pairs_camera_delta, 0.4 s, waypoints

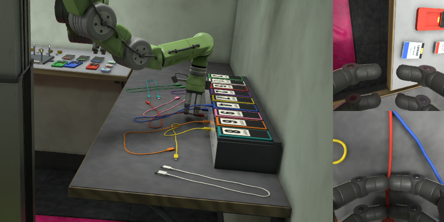R 87 15 1574, -15 96 23, 5 -22 97, 0, tips 18 -6 131, 18 7 131, -18 6 131, -18 -9 130. L -307 -283 2041, -5 74 67, 8 -67 74, 15, tips 18 15 130, 18 -16 131, -18 -16 130, -18 16 130. Base. Camera 523, 8 -95 -31

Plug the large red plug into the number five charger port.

R: position x=+11 y=+0 z=+0 rotation rx=-0.1 ry=-0.2 rz=+0.5 thumb thumb_x=+0 thumb_y=+20 thumb_z=-17 index index_x=+0 index_y=-30 index_z=-26 middle middle_x=+0 middle_y=-30 middle_z=-27 ring ring_x=+0 ring_y=+30 ring_z=-25 | L: position x=+0 y=+0 z=+0 grip=-1 thumb thumb_x=+0 thumb_y=+0 thumb_z=+0 index index_x=+0 index_y=-1 index_z=+0 middle middle_x=+0 middle_y=+0 middle_z=+0 ring ring_x=+0 ring_y=+0 ring_z=+0 | base forward=+0 left=+0 turn_left=+0.0
